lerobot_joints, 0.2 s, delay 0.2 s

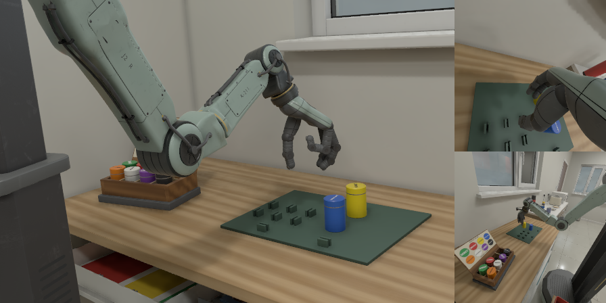R joints 11 25 91 -19 -93 37, 673 -167 929, -7 10 -99, 59 -80 -12, 57, tips 20 18 149, 31 94 150, 8 94 150, -14 48 80. Torso joints 692. Base. Camera -542 -577 1274, 87 44 -23, 43 -90 -8
{"j1.pos": 11.4, "j2.pos": 25.1, "j3.pos": 91.3, "j4.pos": -19.3, "j5.pos": -92.6, "j6.pos": 37.2, "grip.pos": 50, "thumb_x.pos": 19.6, "thumb_y.pos": 17.8, "thumb_z.pos": 148.8, "index_x.pos": 30.6, "index_y.pos": 94.2, "index_z.pos": 150.3, "middle_x.pos": 7.8, "middle_y.pos": 94.3, "middle_z.pos": 149.9, "ring_x.pos": -13.6, "ring_y.pos": 48.3, "ring_z.pos": 79.8, "t1.pos": 692.3, "forward.pos": 0.0, "left.pos": 0.0, "turn_left.pos": 0.0}

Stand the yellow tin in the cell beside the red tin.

{"j1.pos": 21.0, "j2.pos": 27.6, "j3.pos": 86.8, "j4.pos": -15.7, "j5.pos": -88.2, "j6.pos": 29.3, "grip.pos": 50, "thumb_x.pos": 19.8, "thumb_y.pos": 17.9, "thumb_z.pos": 148.8, "index_x.pos": 30.6, "index_y.pos": 94.4, "index_z.pos": 150.3, "middle_x.pos": 7.8, "middle_y.pos": 94.3, "middle_z.pos": 149.9, "ring_x.pos": -13.6, "ring_y.pos": 48.4, "ring_z.pos": 79.8, "t1.pos": 692.3, "forward.pos": 0.0, "left.pos": 0.0, "turn_left.pos": 0.0}
